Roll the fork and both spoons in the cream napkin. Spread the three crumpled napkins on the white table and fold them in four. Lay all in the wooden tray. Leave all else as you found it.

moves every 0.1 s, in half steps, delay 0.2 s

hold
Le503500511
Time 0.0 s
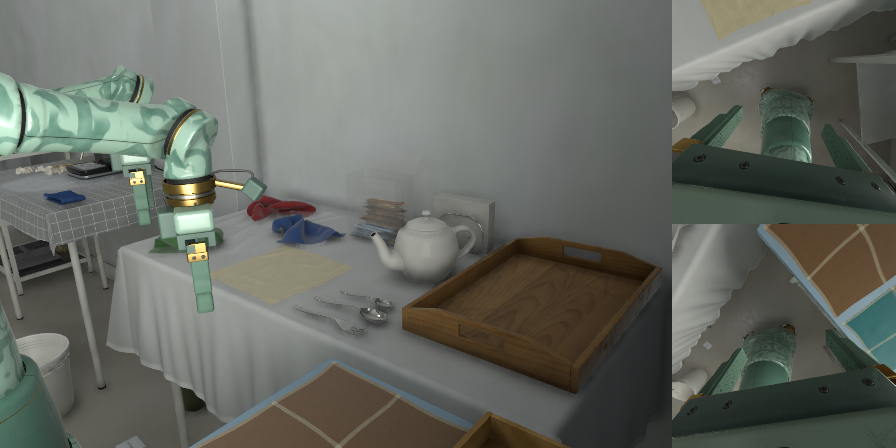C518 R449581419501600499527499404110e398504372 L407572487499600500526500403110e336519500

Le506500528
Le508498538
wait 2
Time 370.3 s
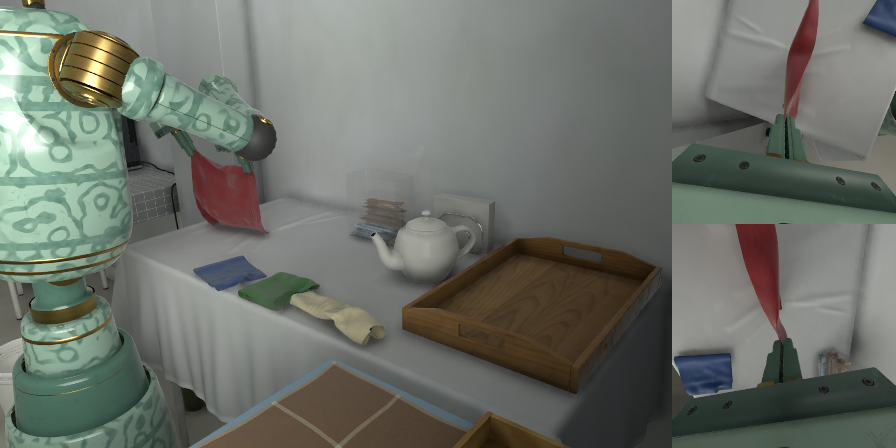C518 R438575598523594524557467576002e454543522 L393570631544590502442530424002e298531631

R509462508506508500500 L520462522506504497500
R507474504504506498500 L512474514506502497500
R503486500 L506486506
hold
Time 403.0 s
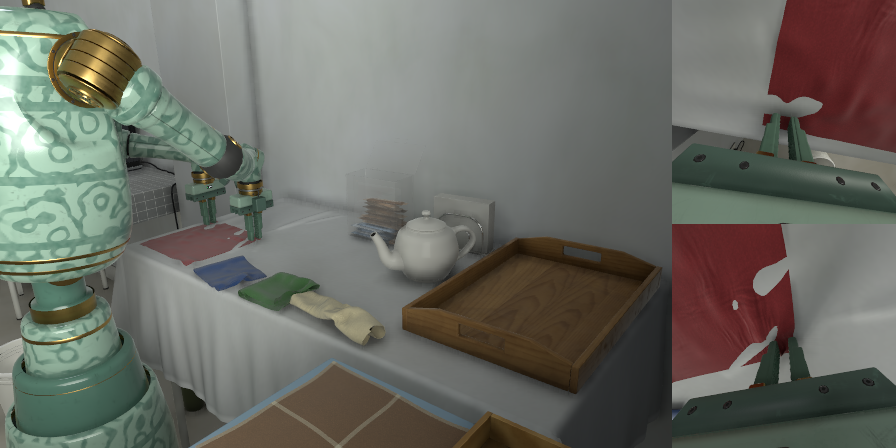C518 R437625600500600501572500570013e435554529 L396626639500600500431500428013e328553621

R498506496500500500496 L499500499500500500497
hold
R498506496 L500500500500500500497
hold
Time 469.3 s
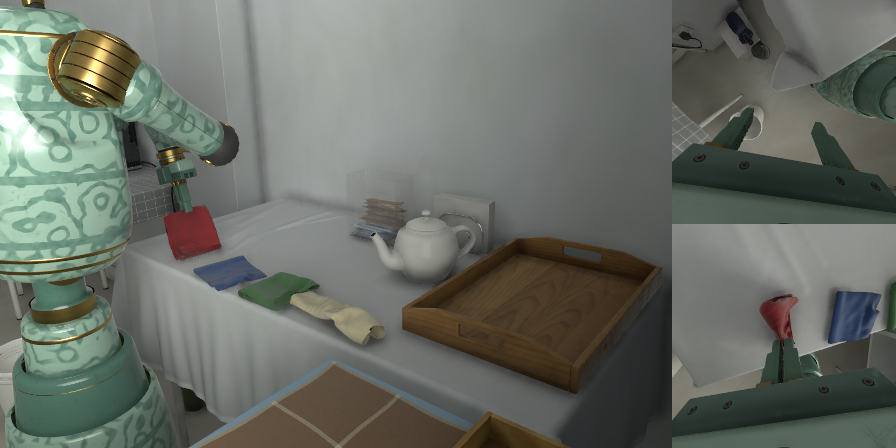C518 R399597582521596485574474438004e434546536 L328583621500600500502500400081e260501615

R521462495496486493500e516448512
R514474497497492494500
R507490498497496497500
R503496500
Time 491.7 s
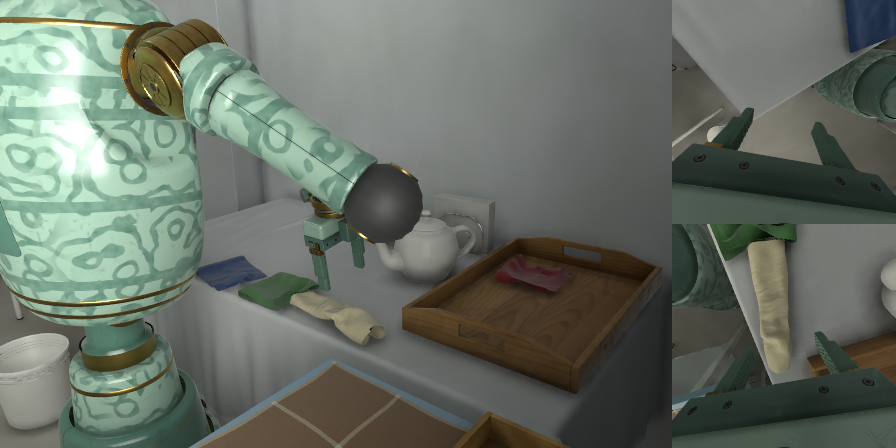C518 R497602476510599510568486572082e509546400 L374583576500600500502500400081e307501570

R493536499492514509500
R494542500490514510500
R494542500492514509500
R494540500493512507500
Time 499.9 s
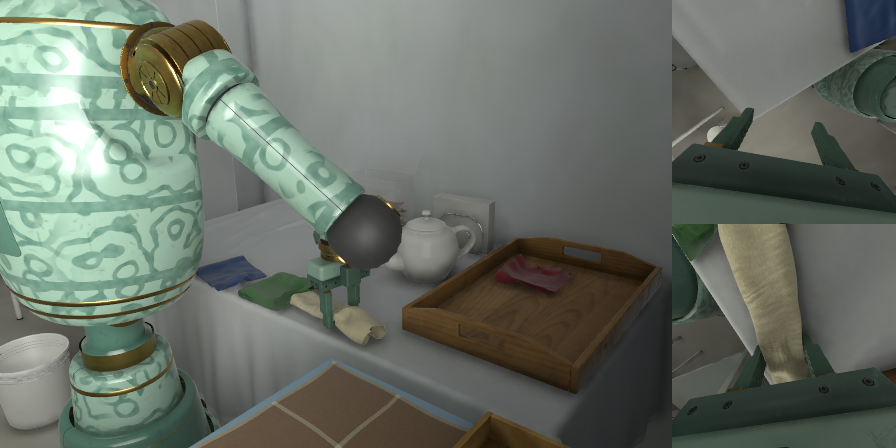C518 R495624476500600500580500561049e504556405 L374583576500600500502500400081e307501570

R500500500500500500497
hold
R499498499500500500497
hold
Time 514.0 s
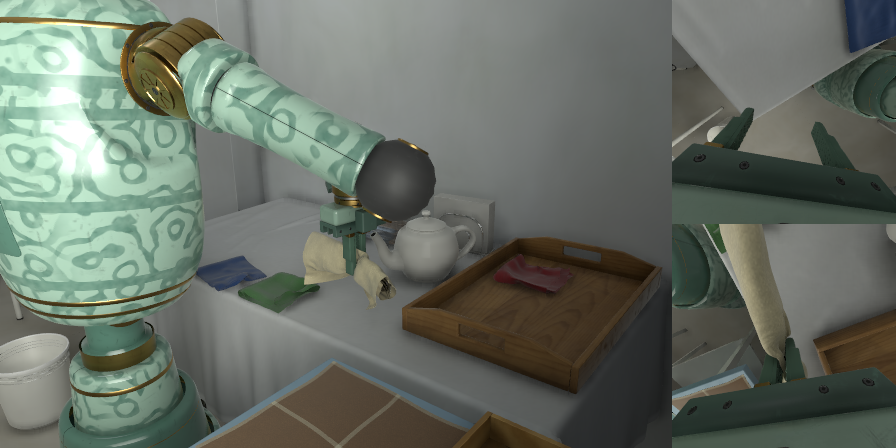C518 R503597470500600500579500561007e513539399 L374583576500600500502500400081e307501570

R546486472500506500500
R553486468500508500500
R560486466500510497500
R564488465501512496500
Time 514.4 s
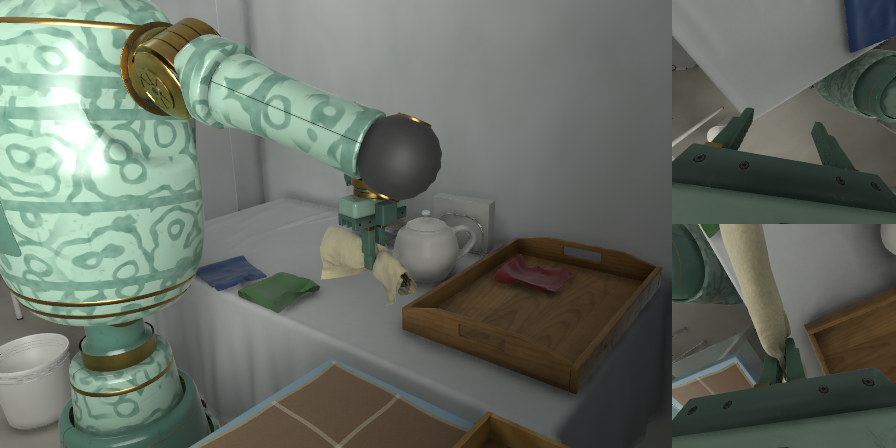C518 R512593465500600500581500558007e513531394 L374583576500600500502500400081e307501570

R567490465501514496500
R569490463501516496500
R567492467501518496500
R564494470501518496500
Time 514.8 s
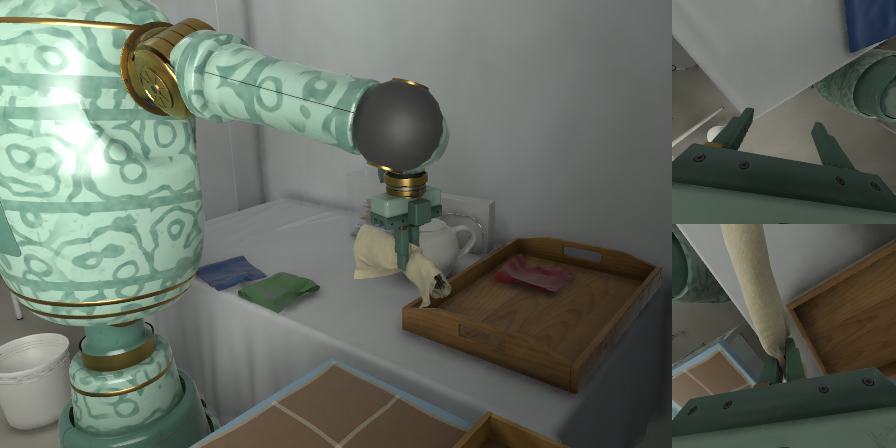C518 R526591457502600501587498550007e512522388 L374583576500600500502500400081e307501570

R562494473501516496500
R558496480501516496500
R553498485501518496500
R549498489503518494500
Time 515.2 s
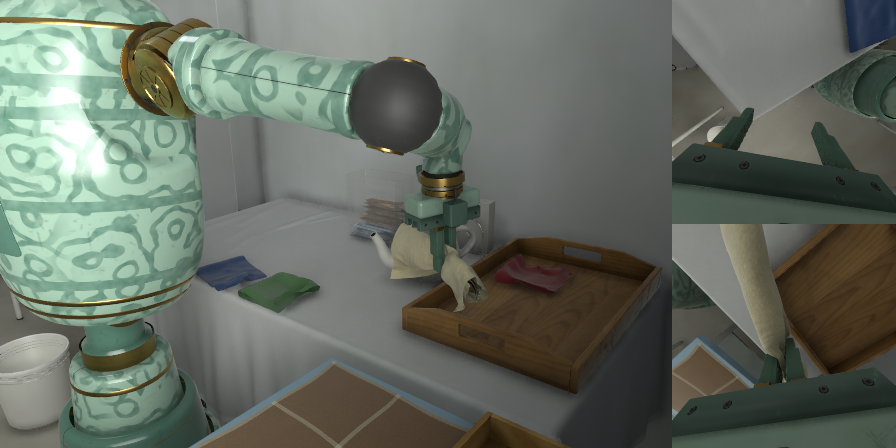C518 R540590451505600502592495539007e512517385 L374583576500600500502500400081e307501570

R549498492500520492500
R549500495500522489500
R550500500501524487500
R550500500500524486500
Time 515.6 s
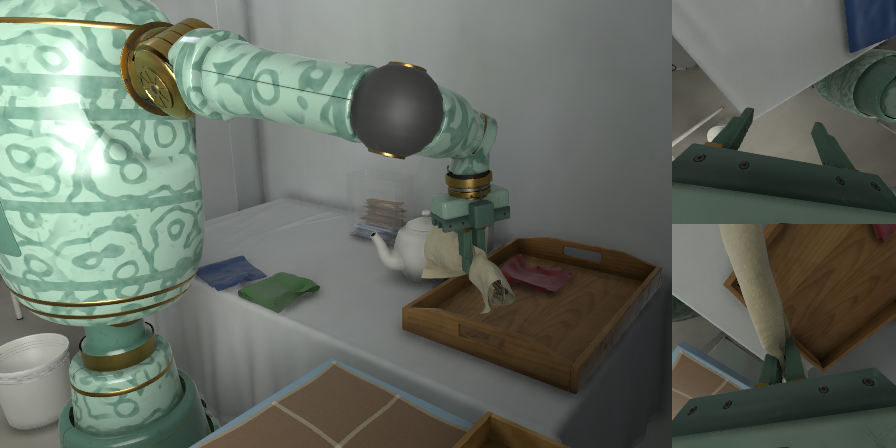C518 R551590449510600501596490525007e512518386 L374583576500600500502500400081e307501570

R550500503500524486500
R550500503501526484500
R547500506501526484500
R547500506500526483500
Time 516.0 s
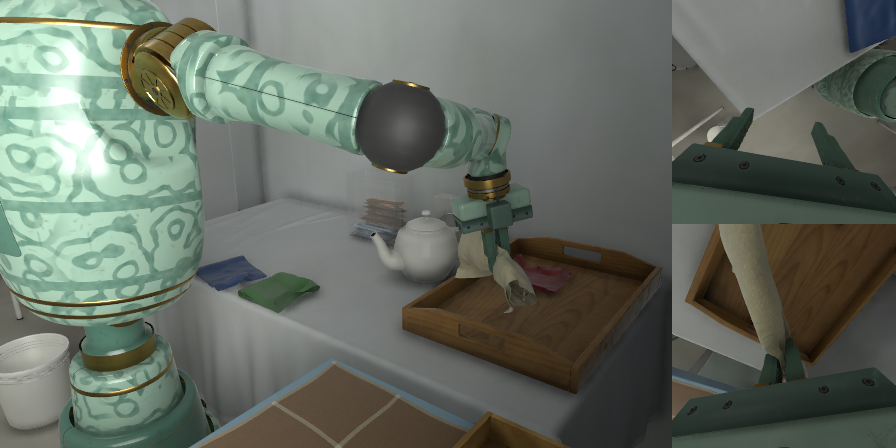C518 R561590450519598499598481507007e513522389 L374583576500600500502500400081e307501570

R544500506500524483500
R543502505500524483500
R540502505501522484500
R537502505500522486500
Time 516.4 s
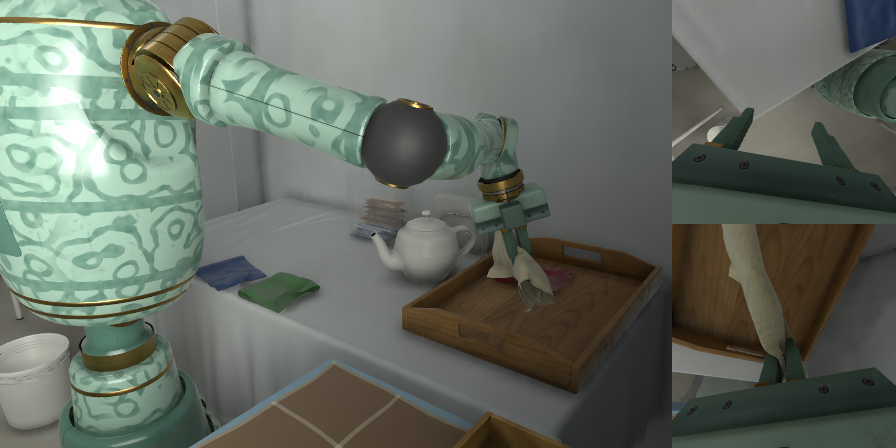C518 R571590451530595495595470489007e514527394 L374583576500600500502500400081e307501570

R537502505498522487500
R535506503497520489500
R535512503495522487500
R537516505494524486500
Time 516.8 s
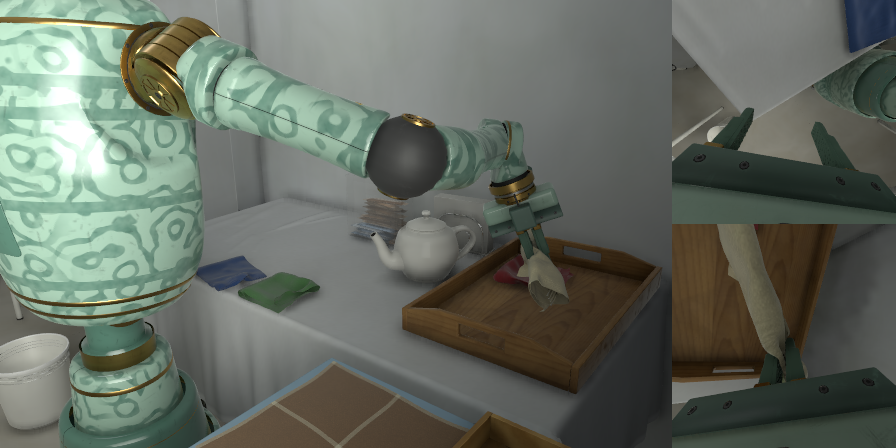C518 R580591451537592489588461474006e516532399 L374583576500600500502500400081e307501570

R537518505493522487500
R537522505493522487500
R536526506491524486500
R533526506491522486500
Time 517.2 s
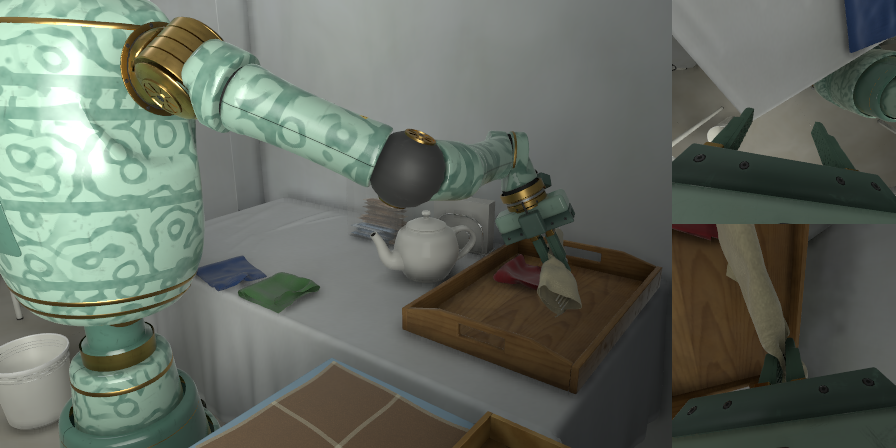C518 R588595452542588478579452462006e517538409 L374583576500600500502500400081e307501570

R531524505491520486500
R530524504491520486500
R526524505491518486500
R523522505493514487500
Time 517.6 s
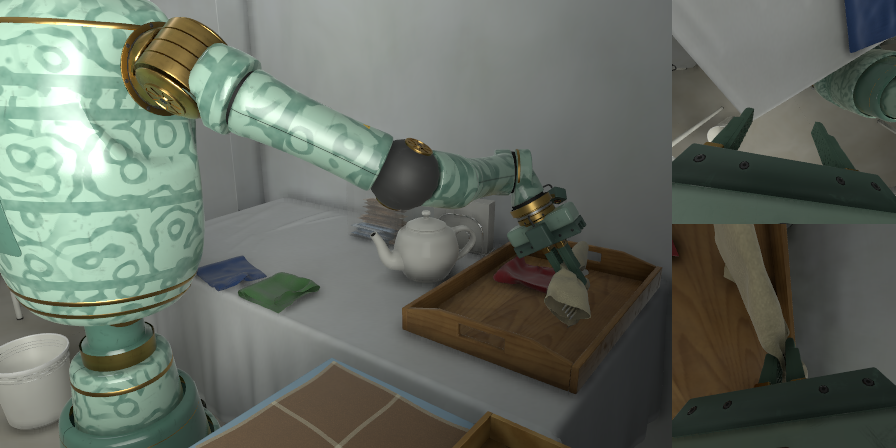C518 R595601453546582466567443453006e518543422 L374583576500600500502500400081e307501570

R520518505493512490500
R517514502494510492500
R511508503496506493500
R507504501497504494500
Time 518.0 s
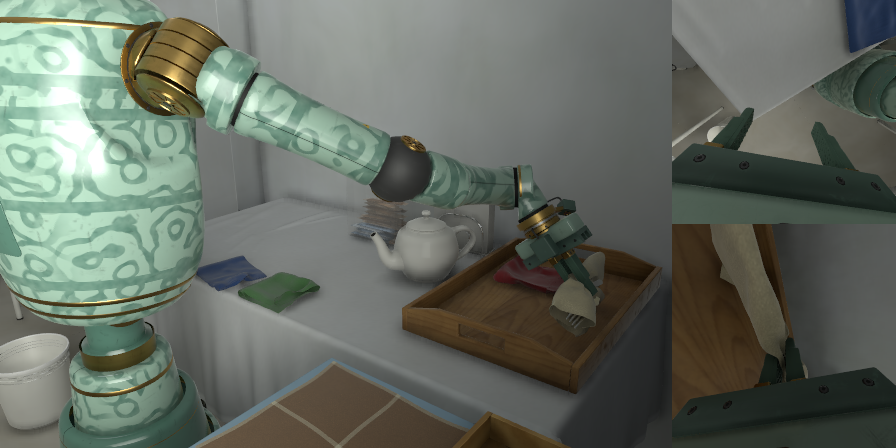C518 R600606454547576456557435449006e518544436 L374583576500600500502500400081e307501570

hold
R500500500
hold
hold
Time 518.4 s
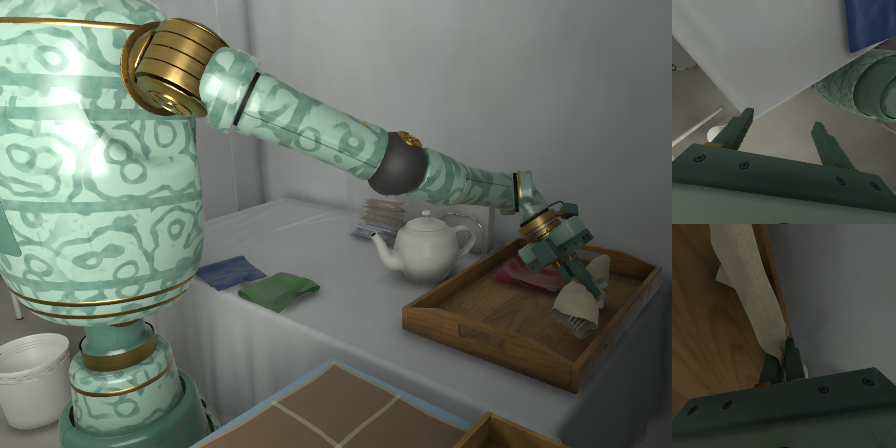C518 R602607454549574454553433448006e517543443 L374583576500600500502500400081e307501570

hold
hold
hold
hold
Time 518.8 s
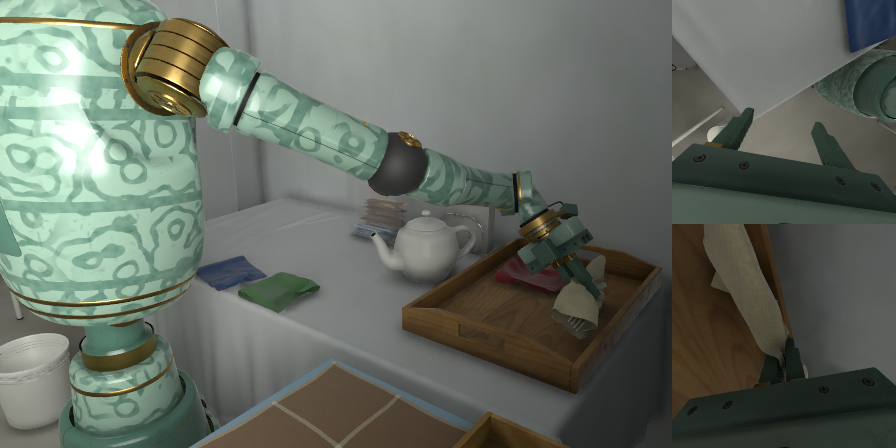C518 R602607454549574454553433448006e517543443 L374583576500600500502500400081e307501570

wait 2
R501500499
R503504497499500499500
R504510496
R504512496497500497500
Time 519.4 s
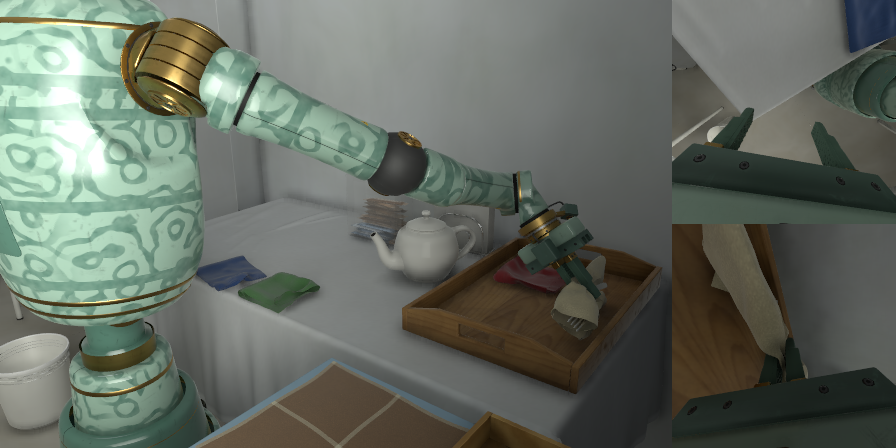C518 R602607454549574454553433448006e517543443 L374583576500600500502500400081e307501570

R506512494
R503512497497500497500
R499510499
R496508502499500499500
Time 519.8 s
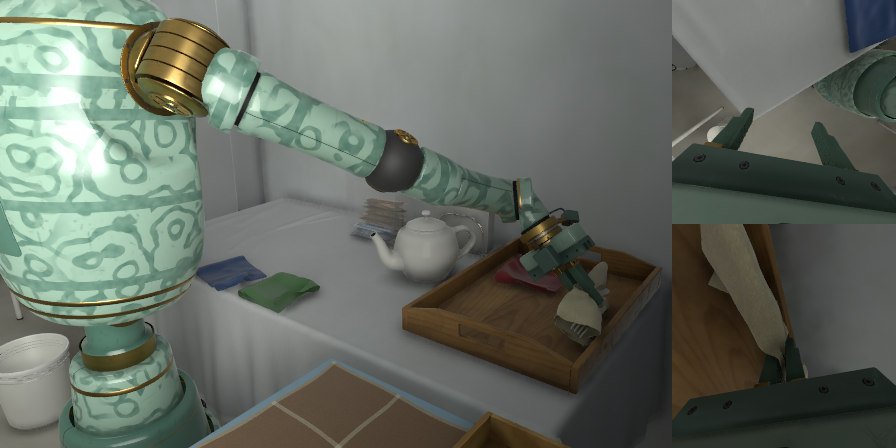C518 R603610453550573453552431450006e516543448 L374583576500600500502500400081e307501570

R493508504499500499500
R490510510
R489510512499500499500
R487508510
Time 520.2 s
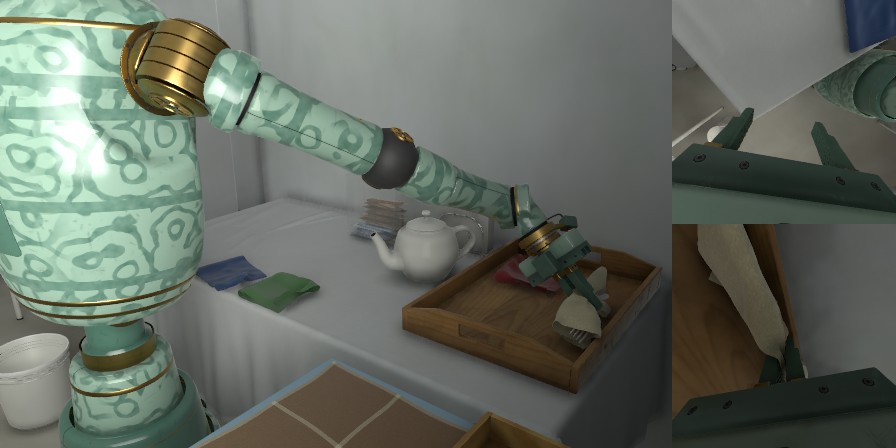C518 R602612453551571452551430450006e515543452 L374583576500600500502500400081e307501570

R487508510
R489510509
R487508510
R489508512
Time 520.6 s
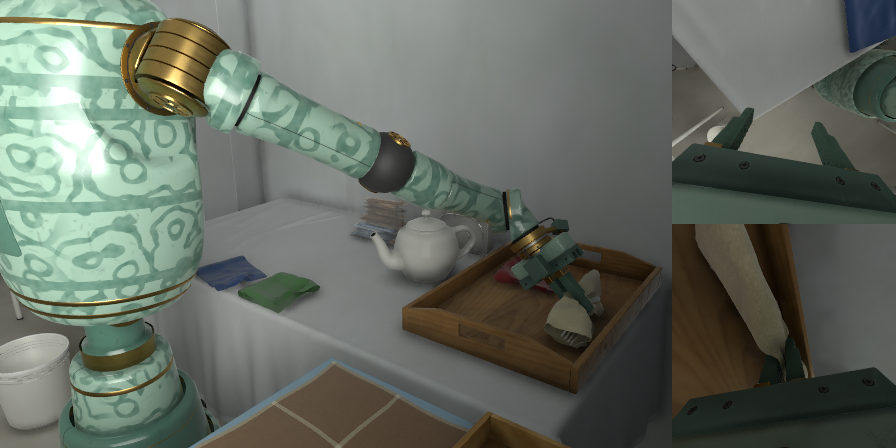C518 R600615456551571451551429451006e514545452 L374583576500600500502500400081e307501570

R489510509
R487510510
R489508509
R489508509
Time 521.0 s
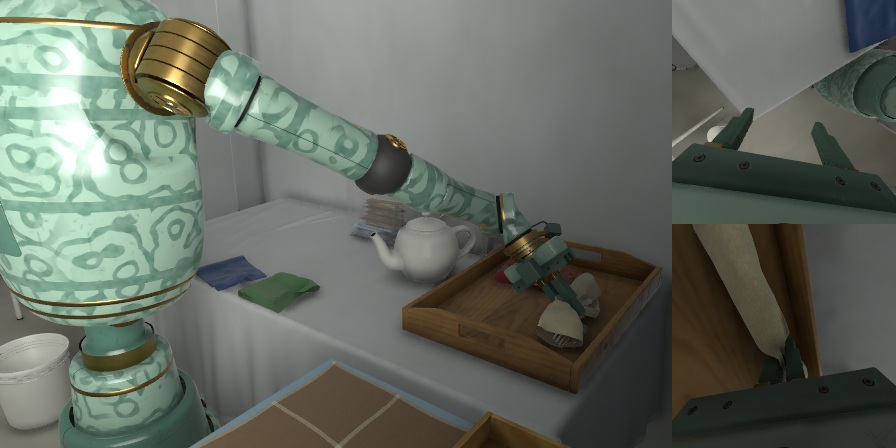C518 R598617458551571451551430451006e513546454 L374583576500600500502500400081e307501570

R489508509
R492508509
R494506506
R496502504
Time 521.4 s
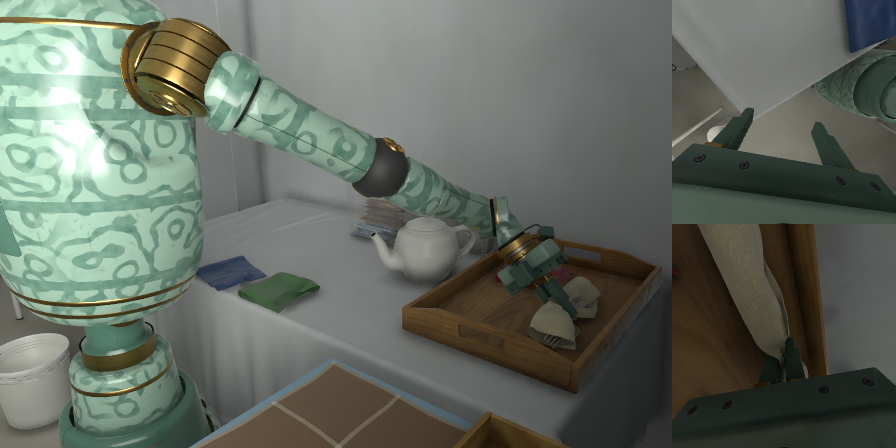C518 R595619460551571451551429451006e512547454 L374583576500600500502500400081e307501570

hold
hold
R500500500
hold
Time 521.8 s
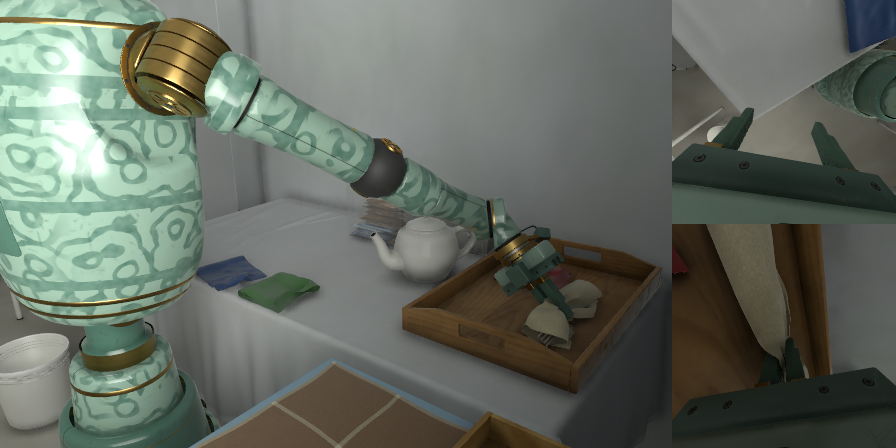C518 R595620461551571451551429451006e511547455 L374583576500600500502500400081e307501570

hold
R501498499501500499506
R501498499501500499513
R504496496
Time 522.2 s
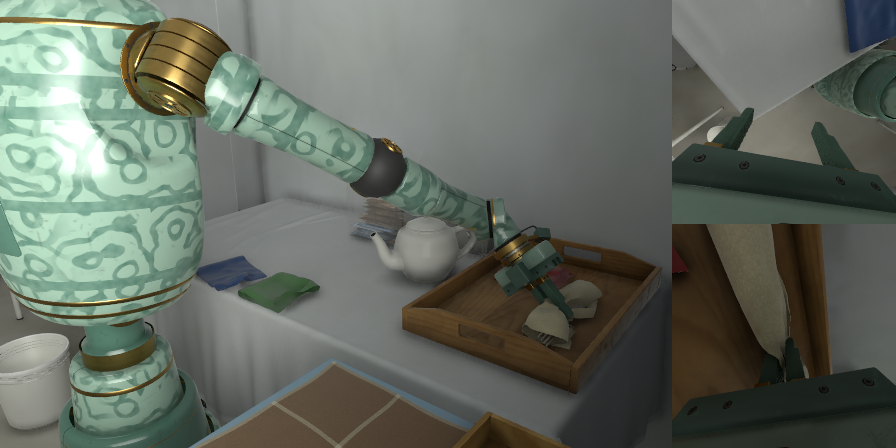C518 R595620461551571451551429451006e511547456 L374583576500600500502500400081e307501570

R503496497500500500507
R506494494
R504494496501500501506
R506492494
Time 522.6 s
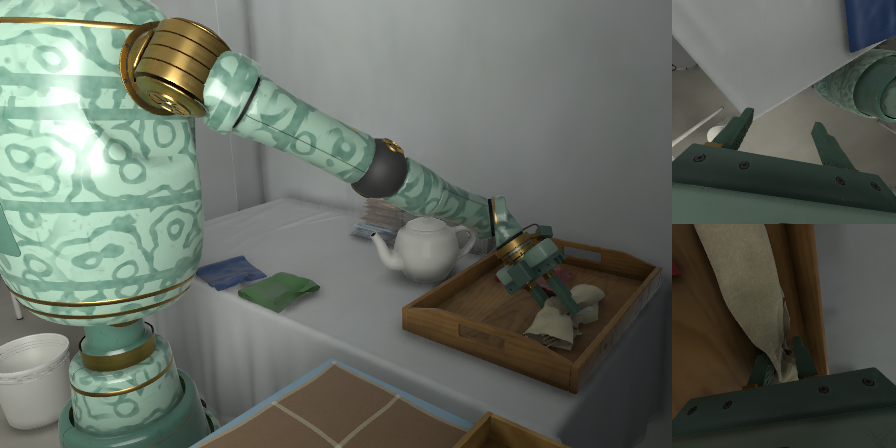C518 R595618460551570451551429451025e512547454 L374583576500600500502500400081e307501570

R506492494500500500506
R504492496
R503494497
hold
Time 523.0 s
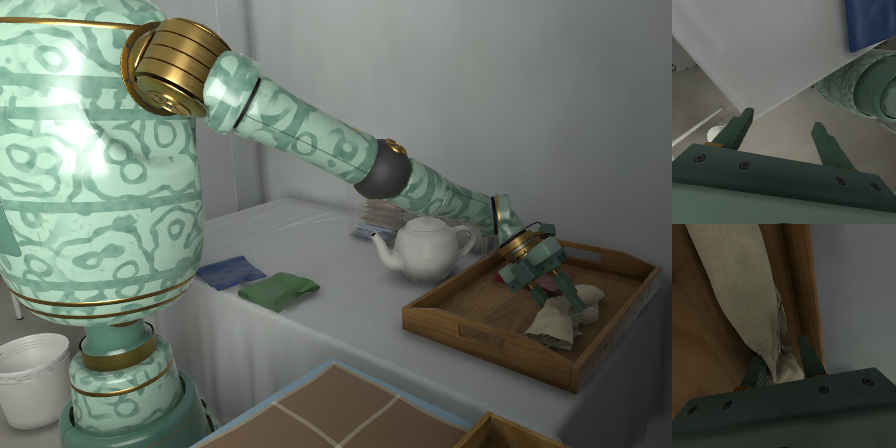C518 R596617460551571451551430451037e512547452 L374583576500600500502500400081e307501570

hold
hold
R497496500
R494494503
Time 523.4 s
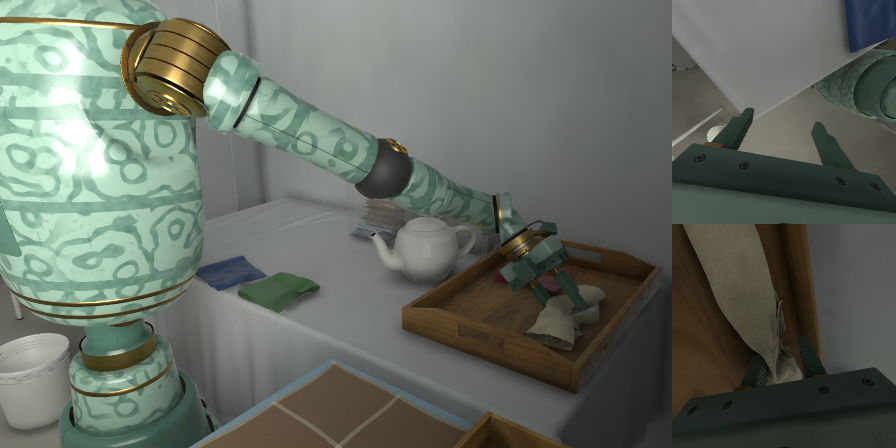C518 R597617459551571451551429451037e513547452 L374583576500600500502500400081e307501570

R490490507
R487486510
R485480513
R482478516500500500503
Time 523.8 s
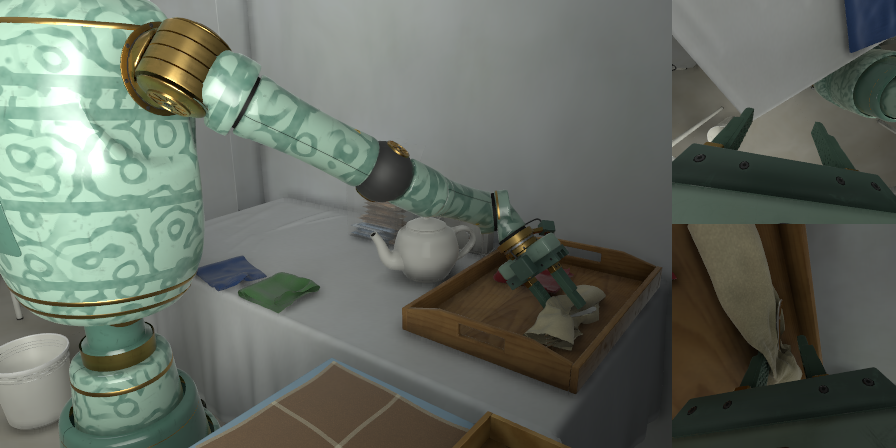C518 R596616460551571451551429451037e513548449 L374583576500600500502500400081e307501570

R482478516
R482476516
R483476515
R483474515
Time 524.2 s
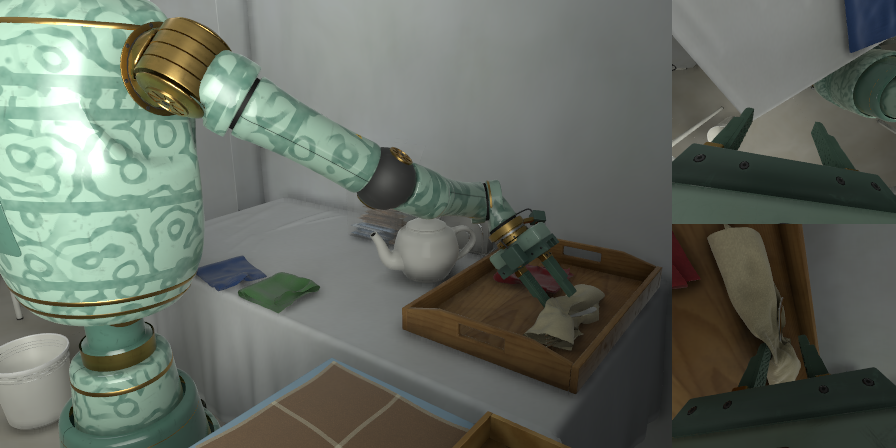C518 R592611464551571452551429451040e513549444 L374583576500600500502500400081e307501570

R483472515506500503500
R485472513513498507500
R486468512520498511500
R486464512527498515500
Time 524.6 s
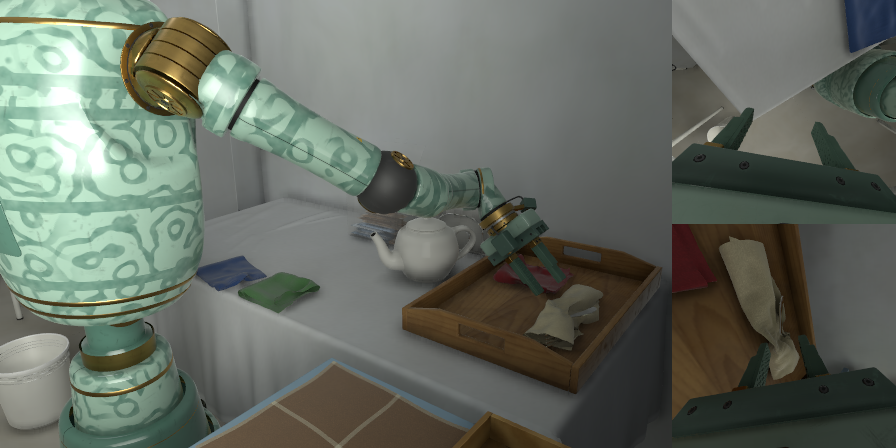C518 R589606467551572453552430450040e513550440 L374583576500600500502500400081e307501570

R487464510531496516500e510484452
R490466510530496515500e510482455
R492476509524496512500
R494484506517498508500
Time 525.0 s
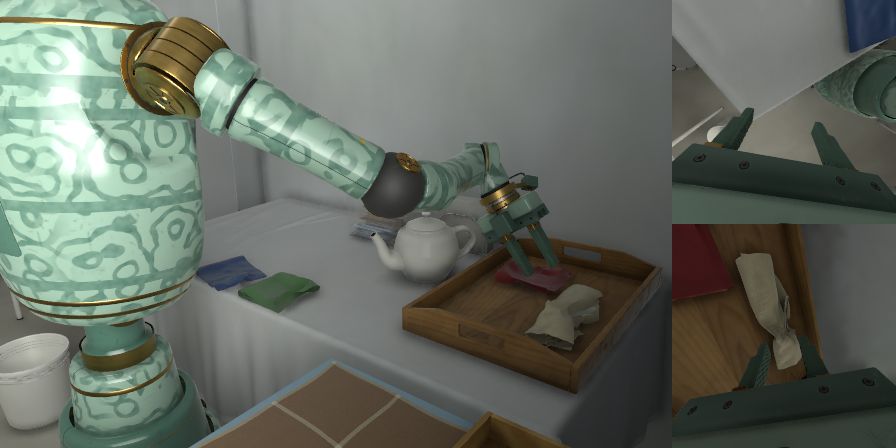C518 R586598470545584468559446440040e515548431 L374583576500600500502500400081e307501570

R497490503509498505500
hold
hold
hold
